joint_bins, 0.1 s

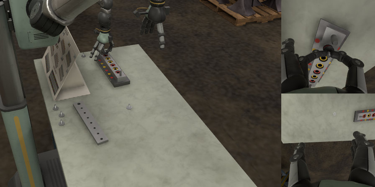R joints -36 138 48 111 -76 35 59, 487 -274 417, 0 0 -100, 0 100 0, 126, tips 0 -75 145, 23 74 147, 0 74 147, -23 74 147. L joints 89 45 -122 109 -59 -11 -10, 449 250 66, 0 0 -100, 94 33 0, 3, tips 0 13 129, 23 -91 138, 0 -8 131, -23 -91 138. Torso joints 879. Base. Camera -77 -1306 1008, 36 71 -60, 91 -41 6

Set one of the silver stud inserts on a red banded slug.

128 128 128 128 128 128 128 255 128 128 128 128 128 128 128 128 128 128 128 128 127 127 128 127 129 127 128 0 128 128 128 128 128 128 128 128 128 128 128 128 128 128 128 128
